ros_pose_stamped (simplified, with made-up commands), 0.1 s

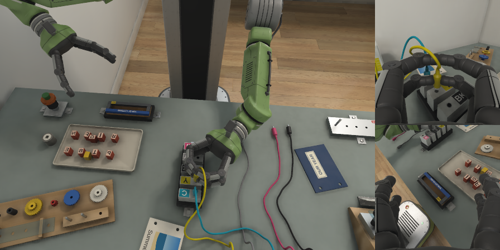R 362 -333 151, 54 62 -57, 65 -74 -18, 126, tips 18 -74 147, 18 74 147, -18 74 147, -18 -74 147. L 657 -73 97, 70 -71 2, -71 -70 0, 0, tips 19 6 129, 18 -3 130, -18 -11 128, -18 11 128. Base. Camera 859 -98 625, -55 3 -84, 7 100 -1
right_pose: {position: {x: 0.3620, y: -0.3330, z: 0.1512}, orientation: {x: -0.843, y: -0.273, z: -0.400, w: 0.237}}
right_gripper: {position: 0.1261}
right_thumb: {thumb_x: 0.0184, thumb_y: -0.0738, thumb_z: 0.1467}
right_index: {index_x: 0.0184, index_y: 0.0736, index_z: 0.1467}
right_middle: {middle_x: -0.0184, middle_y: 0.0736, middle_z: 0.1467}
right_ring: {ring_x: -0.0184, ring_y: -0.0736, ring_z: 0.1467}
left_pose: {position: {x: 0.6570, y: -0.0729, z: 0.0969}, orientation: {x: 0.646, y: -0.271, z: 0.658, w: 0.278}}
left_gripper: {position: 0.0000}
left_thumb: {thumb_x: 0.0185, thumb_y: 0.0060, thumb_z: 0.1294}
left_index: {index_x: 0.0184, index_y: -0.0033, index_z: 0.1296}
left_middle: {middle_x: -0.0184, middle_y: -0.0105, middle_z: 0.1285}
left_ring: {ring_x: -0.0184, ring_y: 0.0108, ring_z: 0.1285}
base: {forward: 0.0000, left: 0.0000, turn_left: 0.000}

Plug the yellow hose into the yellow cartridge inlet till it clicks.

right_pose: {position: {x: 0.3622, y: -0.3331, z: 0.1511}, orientation: {x: -0.843, y: -0.273, z: -0.400, w: 0.237}}
left_pose: {position: {x: 0.6569, y: -0.0733, z: 0.0912}, orientation: {x: 0.645, y: -0.271, z: 0.658, w: 0.278}}
left_thumb: {thumb_x: 0.0185, thumb_y: -0.0140, thumb_z: 0.1132}
left_index: {index_x: 0.0184, index_y: 0.0269, index_z: 0.1012}
left_middle: {middle_x: -0.0184, middle_y: 0.0195, middle_z: 0.1044}
left_ring: {ring_x: -0.0184, ring_y: -0.0191, ring_z: 0.1054}
